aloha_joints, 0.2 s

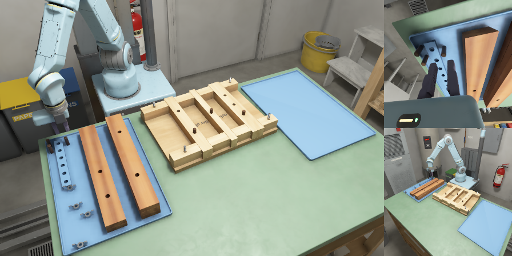R joints 31 20 -13 123 -4 44 -61, 358 -263 83, 0 0 -100, -1 100 0, 21. Torso joints 487. Base. Camera 1234 -187 821, -66 30 -69, 41 91 0
[0.538, 0.344, -0.226, 2.150, -0.071, 0.769, -1.059, 0.29, 0.487, 0.000, 0.000, 0.000]

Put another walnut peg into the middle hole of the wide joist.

[0.537, 0.355, -0.223, 2.160, -0.059, 0.740, -1.051, 0.29, 0.487, 0.000, 0.000, 0.000]
